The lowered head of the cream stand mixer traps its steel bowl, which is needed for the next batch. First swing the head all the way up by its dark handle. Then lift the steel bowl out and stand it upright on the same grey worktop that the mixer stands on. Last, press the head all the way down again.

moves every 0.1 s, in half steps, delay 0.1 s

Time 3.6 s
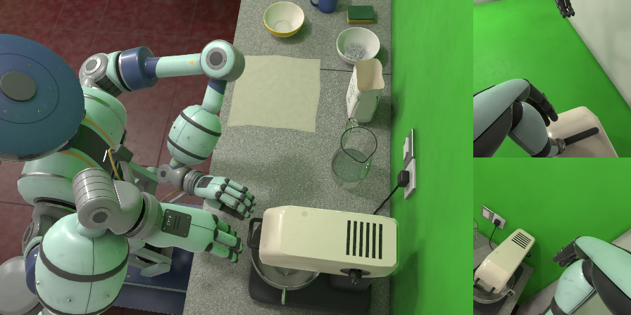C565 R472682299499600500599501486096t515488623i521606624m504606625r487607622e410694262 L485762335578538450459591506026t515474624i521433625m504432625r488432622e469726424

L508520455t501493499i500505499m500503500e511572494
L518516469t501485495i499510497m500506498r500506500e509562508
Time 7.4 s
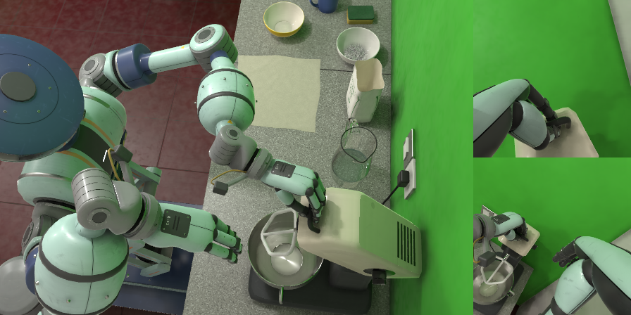C565 R472682299499600500599501486096t515488623i521606624m504606625r487607622e410694262 L523716319544578455417554513000t515457622i521450623m505461621r489460617e465714424

L525486498501498504500
L527484498r500499501
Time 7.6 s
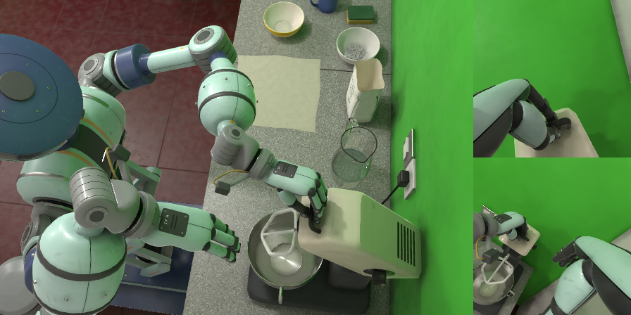C565 R471681299500600500599500486096t515488623i521606624m504606625r487607622e410695262 L524716319542579455416552513000t515458623i521450624m505461621r489459618e465715423

L516478501500500502500
hold
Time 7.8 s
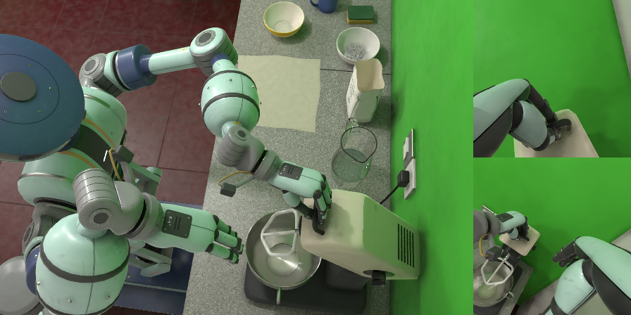C565 R472682299499600500599501486096t515488623i521606624m504606625r487607622e410695262 L525716319541579455415551513000t515460623i521452623m505463621r489461617e465715422

Lt507458474
hold
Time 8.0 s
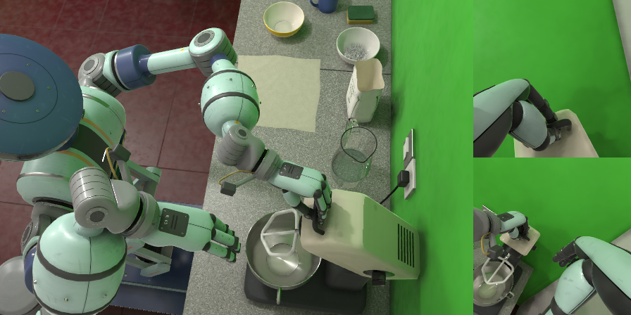C565 R471681299500600500599500486096t515488623i521606624m504606625r487607622e410694262 L525716319541580455415551513000t515460623i521452623m505463621r489461618e465715421

hold
L506486503t503477490i499509495m500502498r500499501
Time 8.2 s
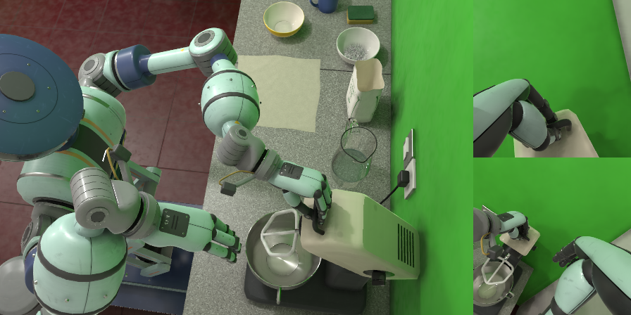C565 R472681299499600500599500486096t515488623i521606624m504606625r487607622e410694262 L525716319541579455415551513000t515461623i521452623m505463621r490461618e465715421

L499486504500498498500t500499500i500499500m500499500r500499500
L493488505t500501500
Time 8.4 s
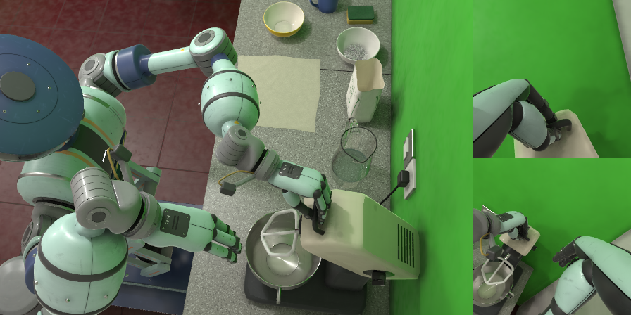C565 R472682299499600500599501486096t515488623i521606624m504606625r487607622e410694262 L525716319541579455415552513000t515461623i520452623m505463621r490461618e465715422

L487490506r500499500e499500494
L483494503t500496498i500498500m500498500r500499500
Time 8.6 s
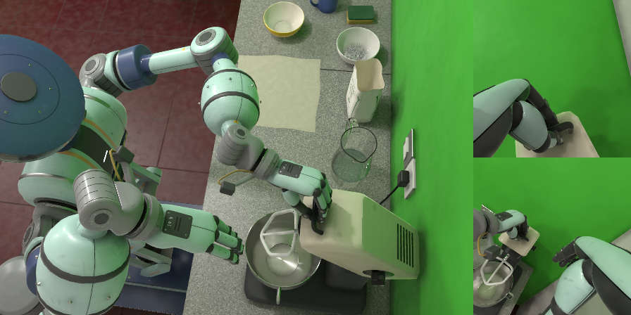C565 R473682299499600500599501486096t515488623i521606624m504606625r487607622e410694262 L525715319542579455416552512000t516467625i520451623m505462621r490460618e465715422

Lm500498500r500498500
L487496502t499500498i500495500m499494500r500494501
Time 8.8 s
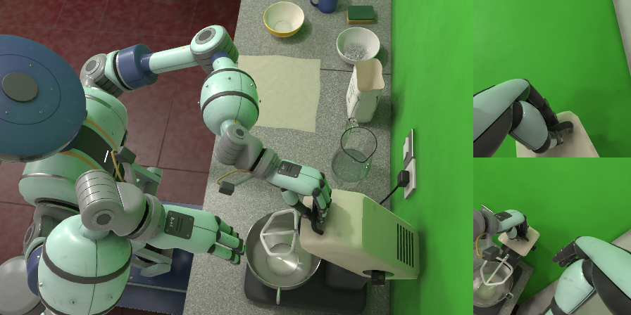C565 R473682299499600500599501486096t515488623i521606624m504606625r487607622e410695262 L525715319542579455416552512000t516466624i520450623m505460622r490459618e465713423

L489494502t499505499i501488501m499486501r499489502
L485484507t499510500i501482501m497474502r499479503
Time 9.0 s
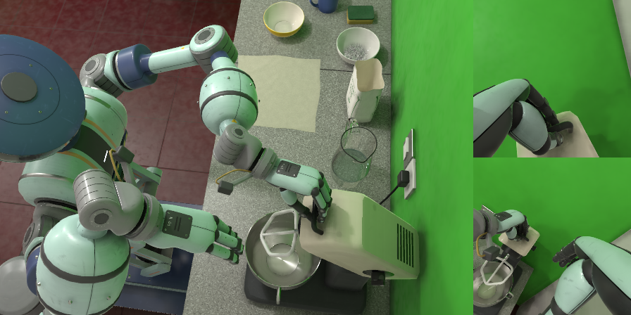C565 R472682299499600500599501486096t515488623i521606624m504606625r487607622e410695262 L524715319542579455416552512001t515467623i520446623m505455622r490456618e465713423

L479474517t499514500i500483501m498470501r498477503
L473464526504504499500t500513501i500488501m499477501r499484502
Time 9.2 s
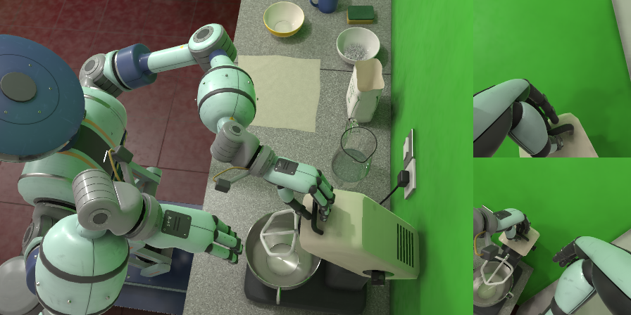C565 R472682299499600500599501486096t515488623i521606624m504606625r487607622e410695262 L523713320542579455416552512022t515473624i521434624m503439624r489443620e464713423

L468462535509510495500t500506501i500495501m501492501r499488501
L456472555513520496500t501501501m502501502
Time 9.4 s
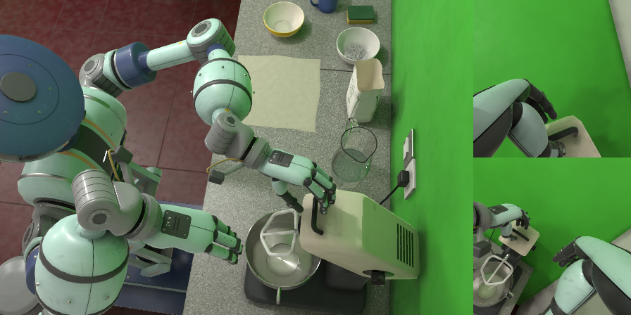C565 R472682299499600500599501486096t515488623i521606624m504606625r487607622e410695262 L519708324542579456417553517042t514482624i521427625m503423624r488431622e463710428

L447492572514528500500t501497500m501503501e502510584
L448526580512532502500t500498500e506532596
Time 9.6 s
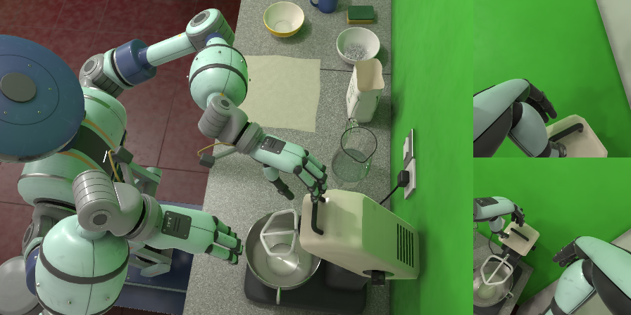C565 R472682298499600500599501486096t515488623i521606624m504606625r487607622e410695262 L515706329539581456419553525041t515482625i521427625m504425625r487427622e463709432

L452556577510534504500e510556597
L458580570507532505500e509572591
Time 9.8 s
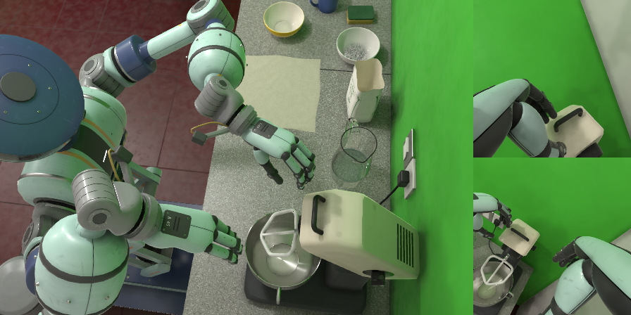C565 R472682299499600500599501486096t515488623i521606624m504606625r487607622e410695262 L510710338534583455422552536039t515480624i521427625m504426625r487427622e463711443

L464588559505530505500e505576578
L467598549506530503500e500578571
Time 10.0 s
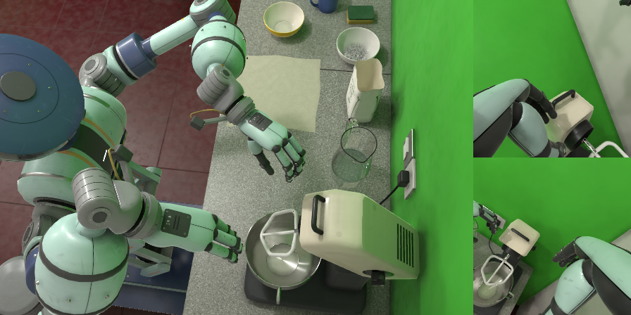C565 R472682299499600500599501486096t515488623i521606624m504606625r487607622e410695262 L505721346526584453427549548039t515480624i521427625m504426625r487427622e463721458

L470602544506530503500e497580562
L474606536504528501500e496578550
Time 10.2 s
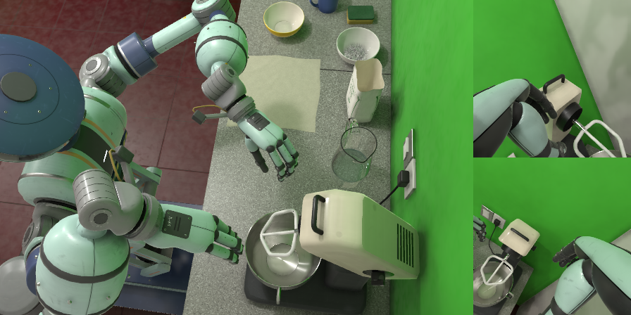C565 R472682299499600500599501486096t515488623i521606624m504606625r487607622e410695262 L503729350522585453432548555039t515480624i521427625m504426625r487427622e463724463

L477608529504526499500e493570541
L481610517507526495500
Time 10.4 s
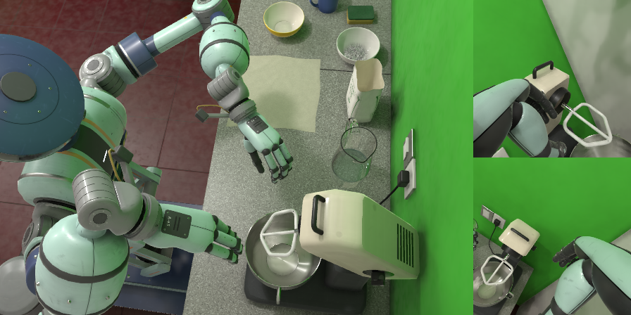C565 R472682299499600500599501486096t515488623i521606624m504606625r487607622e410695262 L500741353518586452438548562039t515480624i521427625m504426625r487427622e461732469

L485610506507526493500
L489610492508526491500
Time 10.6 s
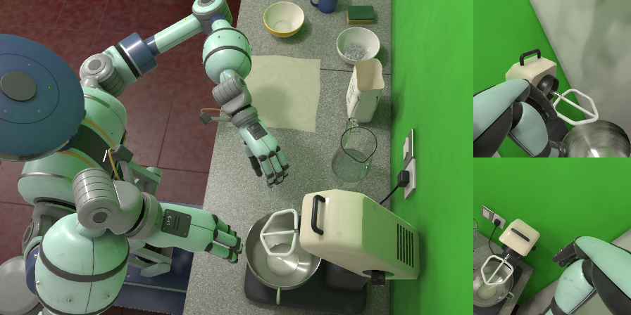C565 R472682299499600500599501486096t515488623i521606624m504606625r487607622e410695262 L499753355515587452445548569039t515480624i521427625m504426625r487427622e460738474

L493608483508524489500
L495596473508520487500e517538470
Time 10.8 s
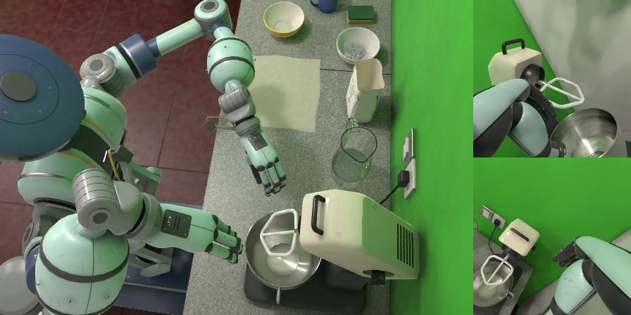C565 R472682299499600500599501486096t515488623i521606624m504606625r487607622e410695262 L498764354514587453454547575039t515480624i521427625m504426625r487427622e460745475

L496582467508518487500e521528461
L499556471508514489500e518524467
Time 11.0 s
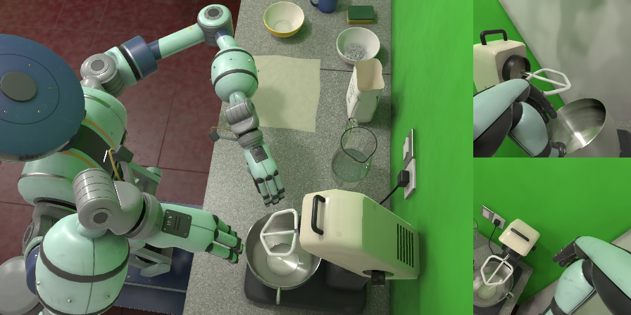C565 R472682299499600500599501486096t515488623i521606624m504606625r487607622e410695262 L498775351515588455462547579039t515480624i521427625m504426625r487427622e461749473

L497538479505508493500e516516468
L496516489e510508479
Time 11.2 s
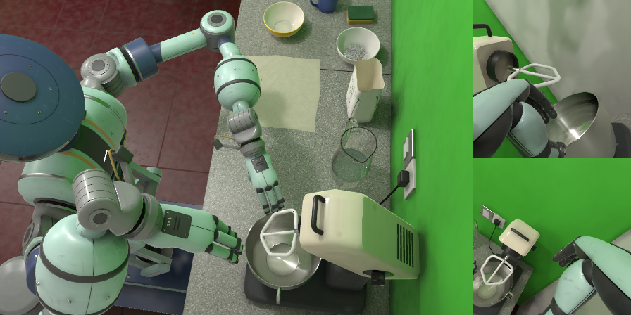C565 R472682299499600500599501486096t515488623i521606624m504606625r487607622e410695262 L499780348516589457467546582039t515480624i521427625m504426625r487427622e463752470

hold
hold
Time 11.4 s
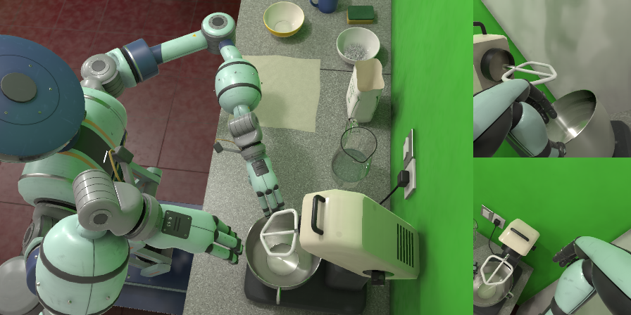C565 R472682299499600500599501486096t515488623i521606624m504606625r487607622e410695263 L499782347517589457468546583039t515480624i521427625m504426625r487427622e463753469

hold
L494500499
hold
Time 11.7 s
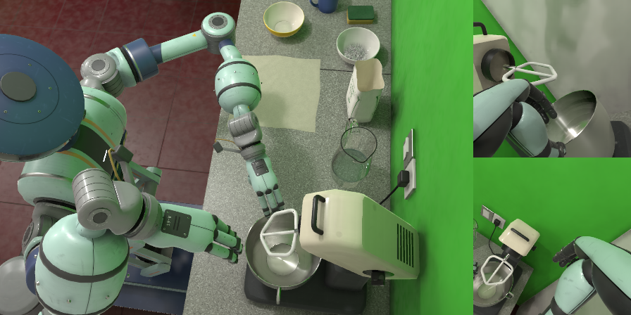C565 R472682299499600500599501486096t515488623i521606624m504606625r487607622e410695262 L499782347517589457468546582039t515480624i521427625m504426625r487427622e463753469

L494508497t500497500i500503500m500503500r500503500
L495524493500502500500t501489498i500506499m500503499
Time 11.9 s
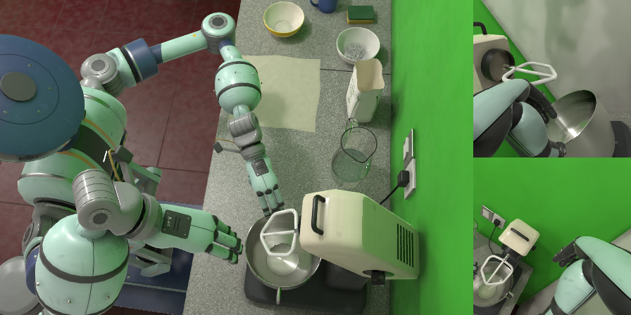C565 R472682299499600500599501486096t515488623i521606624m504606625r487607622e410695262 L499782347517589457468546582039t515480624i521427625m504426625r487427622e463753469

L495540491t500499500i500501500m500501500r500502500
L495550491t500498500i500502500m500503500r500503500
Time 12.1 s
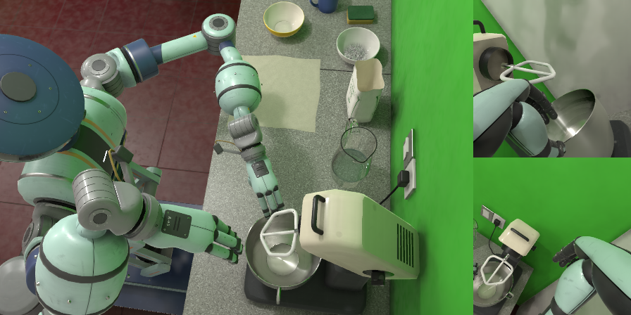C565 R472682299499600500599501486096t515488623i521606624m504606625r487607622e410695262 L499784347517589457468546583033t515476624i521430625m504428625r487429622e464754468

L495552493t500499501i500503501m500506501r500505500
L495550495i500504500m500510500r500505500
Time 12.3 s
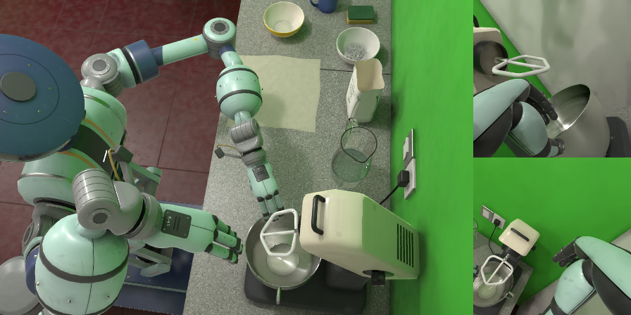C565 R472682299499600500599501486096t515488623i521606624m504606625r487607622e410695262 L499789346517589457468546583031t515476624i521430625m504429625r487430622e464758467

L494546497t500496500i500505500m500505500r500506500
L494540497t500495500i500506500m500505500r500506500
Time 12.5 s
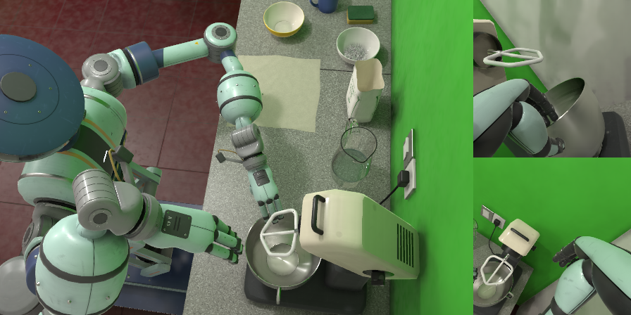C565 R472682299499600500599501486096t515488623i521606624m504606625r487607622e410695262 L500795345517589457468546583025t515473624i521433626m504434626r487433622e463762467

L494528497m500505500r500506500
L494512499t500496500i500506500m500505500r500506500
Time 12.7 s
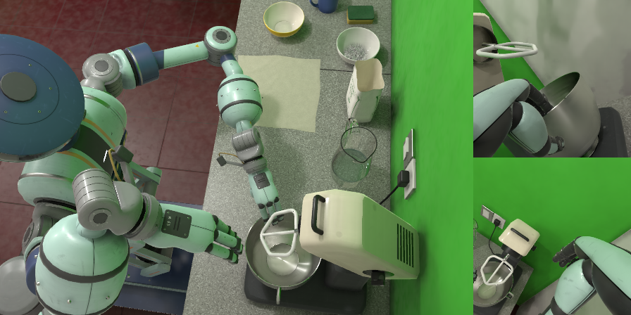C565 R472682299499600500599501486096t515488623i521606624m504606625r487607622e410695262 L500799345517589457468546583020t515471624i521436626m504437625r487437622e463765466

Lt500495500i500506500m500506500r500506500
Li500506500m500506500r500506500
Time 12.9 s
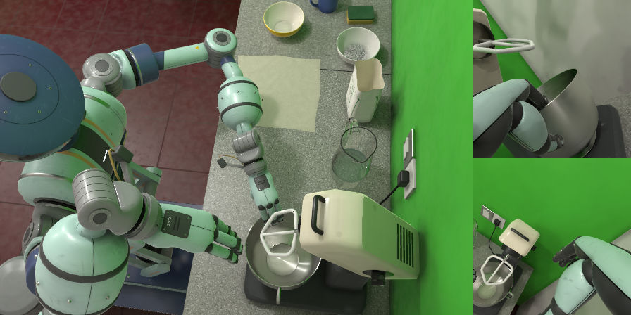C565 R472682299499600500599501486096t515488623i521606624m504606625r487607622e410695262 L500801345517589457468546583014t516469625i521439626m504441626r487441622e463766466

Lt499495500i500506500m500506500r500501499
Lt499495500i500500499m500505500
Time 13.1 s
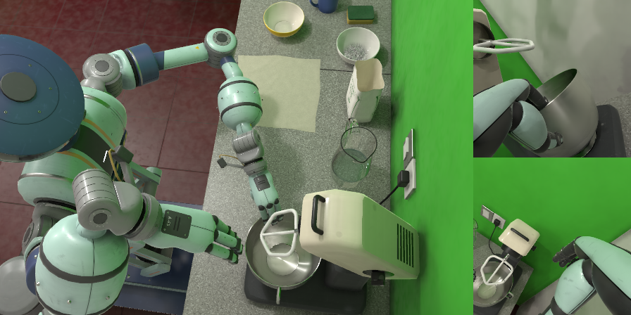C565 R472682299499600500599501486096t515488623i521606624m504606625r487607622e410694262 L500801345517589457468546583007t516466625i521443626m504445626r487443622e463766466

Lt501489496i499507497m500503498r501503499
L494500499t503473488i499516493m501506496r501504499
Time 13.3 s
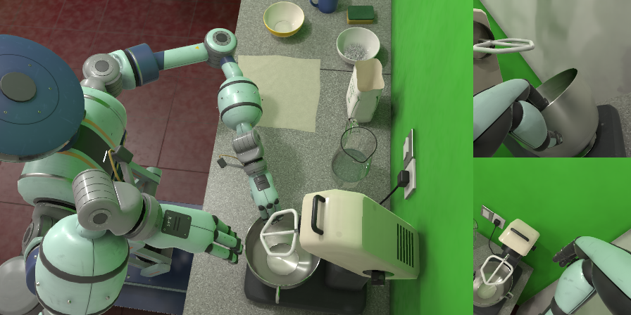C565 R472682299499600500599501486096t515488623i521606624m504606625r487607622e410695262 L500801345517589457468546583004t515465625i521444626m504448626r487443622e463766466

Lt506461477i498524488m501512492r501507497
Lt506459475i498523488r501508496
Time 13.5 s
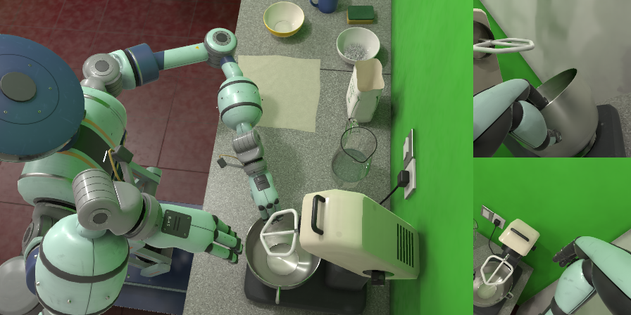C565 R472682299499600500599501486096t515488623i521606624m504606625r487607622e410695262 L500801345516589457468546583000t515462624i521447624m504448625r488444622e463766466

Lt506459475i497523488m502512493
hold
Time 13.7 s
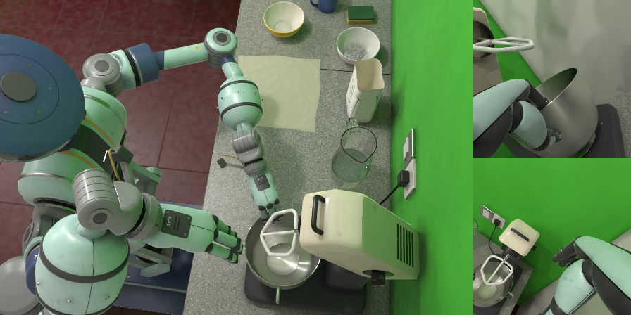C565 R472682299499600500599501486096t515488623i521606624m504606625r487607622e410695262 L500801345516589458468545583000t516461624i521448624m502450624r488445621e463766466

Lr501506498
L494496499
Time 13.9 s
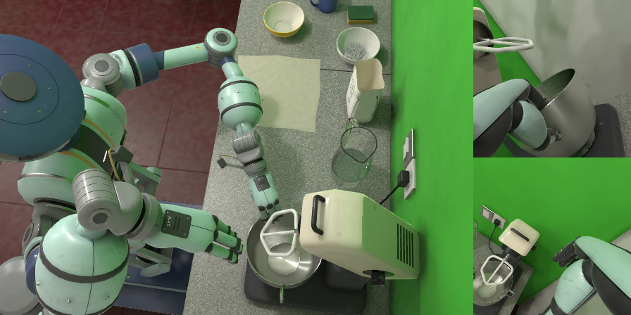C565 R472682299499600500599501486096t515488623i521606624m504606625r487607622e410695262 L500801345516589458468545583000t516461623i521448624m502450624r488446621e463766466

hold
L494496499
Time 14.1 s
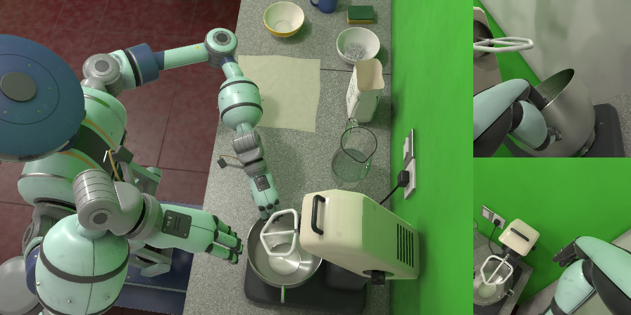C565 R472682299499600500599501486096t515488623i521606624m504606625r487607622e410695262 L500801345516589458468545583000t516461624i521448624m502450624r488446621e463766466

hold
hold
L494478499
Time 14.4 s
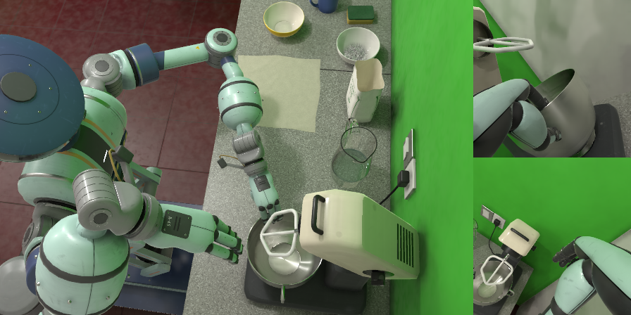C565 R472682299499600500599501486096t515488623i521606624m504606625r487607622e410695262 L500801345516589458468545583000t516461624i521448624m502450624r488446621e463765466

L493462503
L491454517496498497500
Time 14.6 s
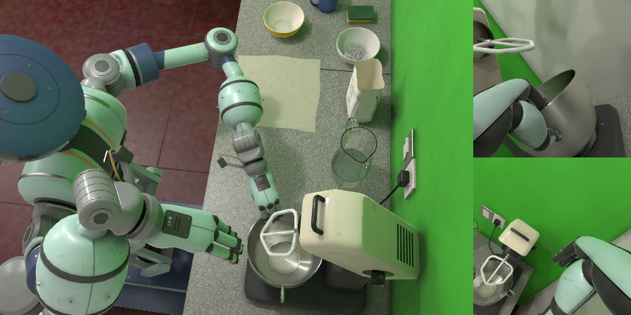C565 R472682299499600500599501486096t515488623i521606624m504606625r487607622e410695262 L500799345516590458468545584000t516461624i521448624m502451624r488446621e463765466

L489460539496496497500e491472527
L487472567496492497500
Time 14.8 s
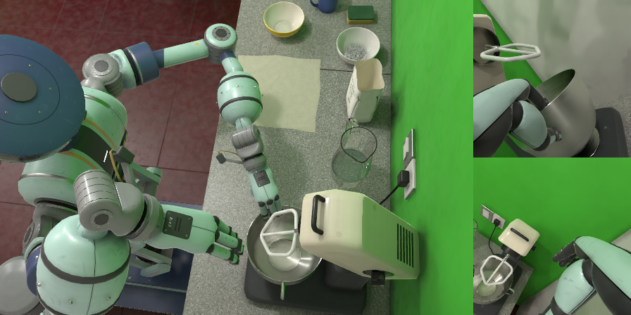C565 R472682298499600500599501486096t515488623i521606624m504606625r487607622e410694262 L499795347516589458467545583000t516461624i521448624m502451624r488446621e463762467

L485484589496490497500
L483494597496490499500
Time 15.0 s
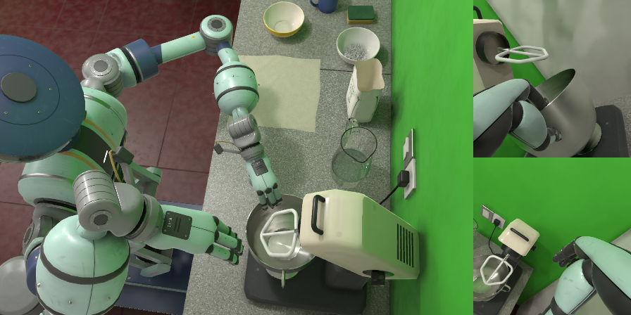C565 R472682298499600500599501486096t515488623i521606624m504606625r487607622e410695262 L499793355518589459464545582000t516461624i521448624m502451624r488446621e460760473

L485494599496490497500
L485496597496490497500
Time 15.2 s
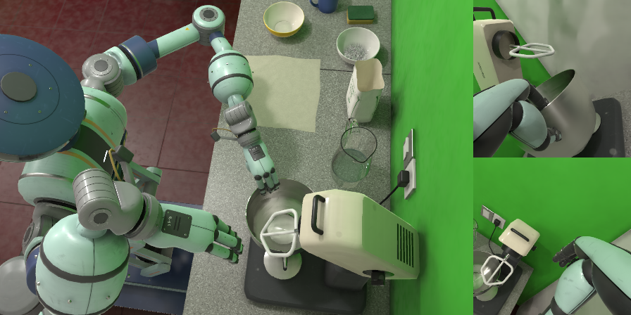C565 R472682299499600500599501486096t515488623i521606624m504606625r487607622e410695262 L498793366520589459461545580000t516461624i521448624m502451624r488446621e454759482

L485496597496488497500
L483498597498488500500
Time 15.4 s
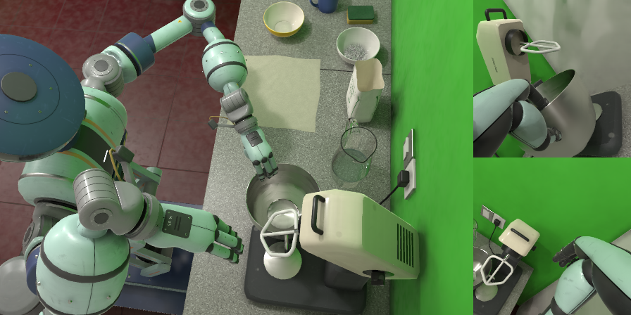C565 R472682299499600500599501486096t515488623i521606624m504606625r487607622e410695262 L497793377522589460458545579000t516461624i521448624m502451624r488446621e447758491

L485498599498490500500t505459474m503511493
L485498599496490497500
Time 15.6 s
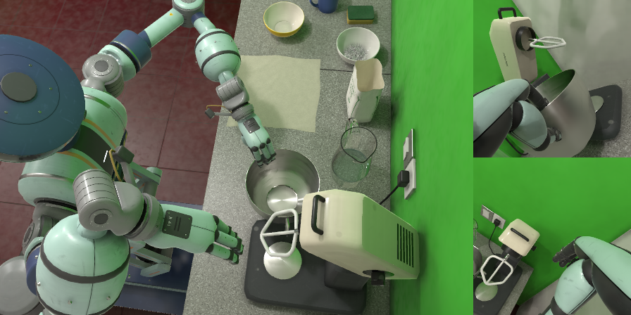C565 R472682299499600500599501486096t515488623i521606624m504606625r487607622e410695262 L496793387523589461454545577000t516461624i521448624m502451624r488447621e439757498

L485500597496488497500
L487510585498490498500m501511494
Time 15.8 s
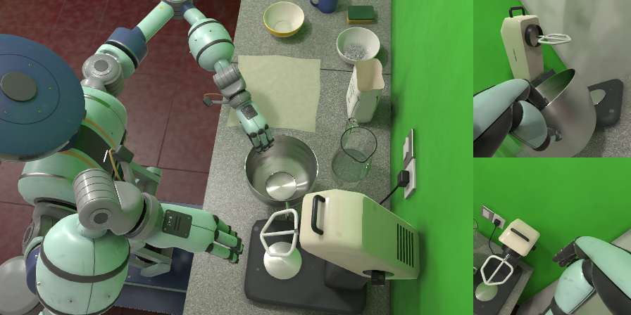C565 R472682299499600500599501486096t515488623i521606624m504606625r487607622e410695262 L495793398525589462452546575000t516461623i521448624m505450624r488446621e430755505

L490520571498492498500
L490536545
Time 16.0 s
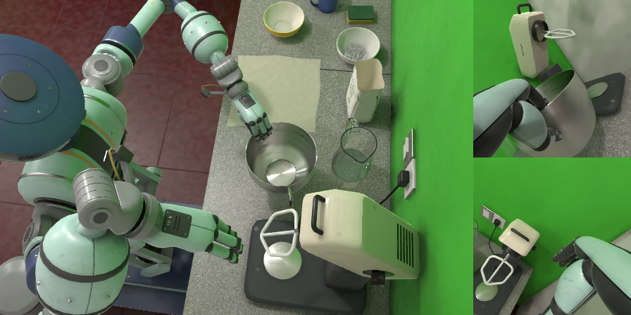C565 R472682299499600500599501486096t515488623i521606624m504606625r487607622e410695262 L494795407526589463449545573000t516461623i521448624m503451624r488447621e422753509

L492550521m503512493r500505498
L495546503e526512488
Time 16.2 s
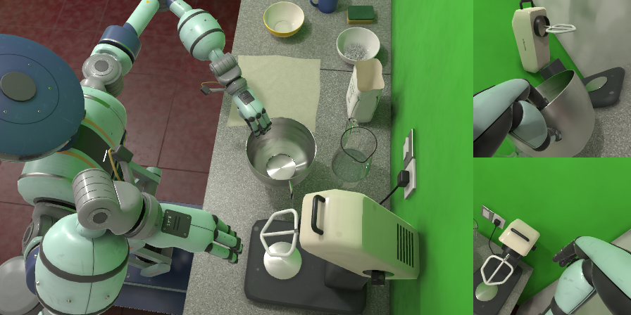C565 R472682299499600500599501486096t515488623i521606624m504606625r487607622e410695262 L494800412527589464448545572000t516461623i521448624m502451624r488447621e417753511

L494536497496498497500e526512488
L493514495t504459474m501510494
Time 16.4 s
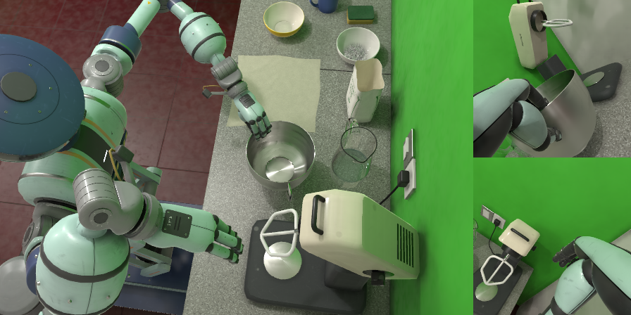C565 R472682299499600500599501486096t515488623i521606624m504606625r487607622e410695262 L494806412527589464448545572000t516462624i521448624m505451624r487447621e417754511

L492502497496500497500
Lm499509495
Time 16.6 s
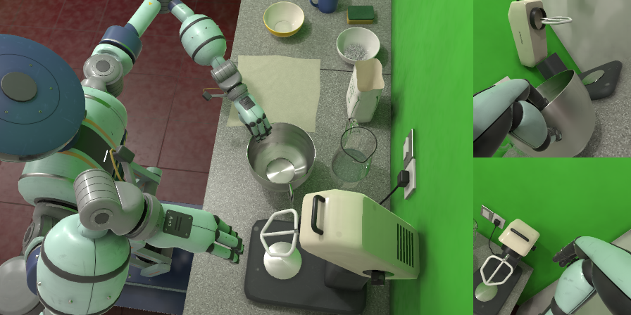C565 R473682299499600500599501486096t515488623i521606624m504606625r487607622e410694262 L494807412527589464447545572000t516462624i521448624m508451625r487447621e418754511

Lm497508495r501505498
hold
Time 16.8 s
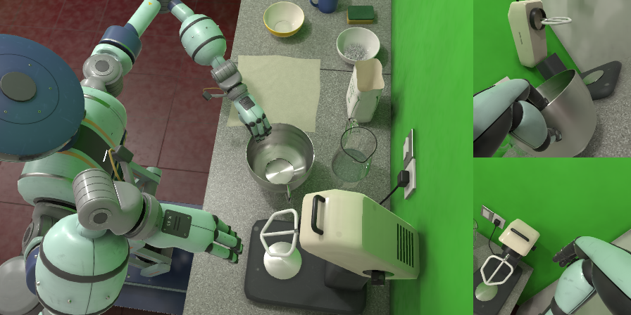C565 R472682299499600500599501486096t515488623i521606624m504606625r487607622e410694262 L494807412527589464447545572000t516462623i521448624m508450625r487447621e418754511

L494500497497500495500
L492508497m498510494
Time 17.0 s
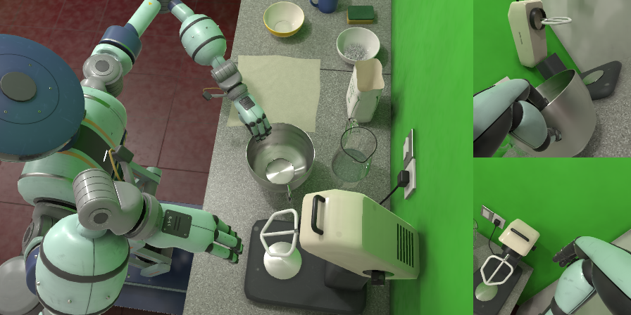C565 R472682299499600500599501486096t515488623i521606624m504606625r487607622e410695262 L494807412527589464447545572000t516461623i521448624m507450625r488447622e418754511

L492512497
L494516497498500500500t503468484i498517492m500508496r500505498
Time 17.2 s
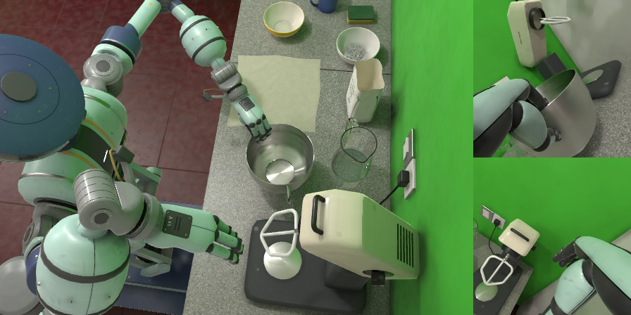C565 R472682299499600500599501486096t515488623i521606624m504606625r487607622e410695262 L494809412527589463448546572000t516461623i521448624m504450625r488447622e418755511

L494514497t501488496i499506498m502503499r500502499
L494512497t500501500i499500500m503499500r500499500
